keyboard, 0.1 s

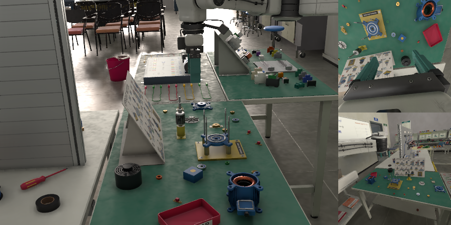R 59 307 1116, 0 100 0, 2 0 -100, 94. Base. Camera 1369, -2 36 93, 100 5 0

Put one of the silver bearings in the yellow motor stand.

> d1 f9 q1
